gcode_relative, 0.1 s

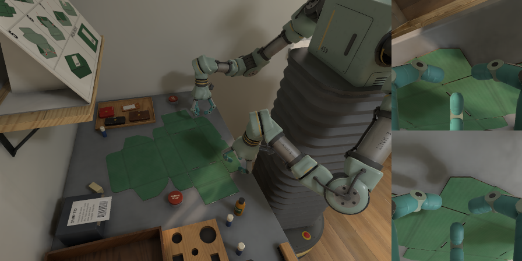R 488 -220 35, 3 20 -98, -27 94 19, 35, tips 0 -29 136, 21 12 131, -21 12 131. L 398 101 37, 14 -16 -98, -25 95 -19, 36, tips 0 28 135, 22 -13 131, -22 -13 131. Base. Camera 646 611 696, -12 -73 -67, -99 14 2

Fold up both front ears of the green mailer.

T1 G91 G1 X0.0 Y0.0 Z0.0 A0.0 B0.0 C0.0 S42.2
T1 M100 (thumb) 0.0 5.2 -3.5
T1 M100 (index) 0.6 -0.9 0.1
T2 G91 G1 X0.0 Y0.0 Z0.0 A0.0 B0.0 C0.0 S41.7
T2 M100 (thumb) 0.0 -4.8 -4.2
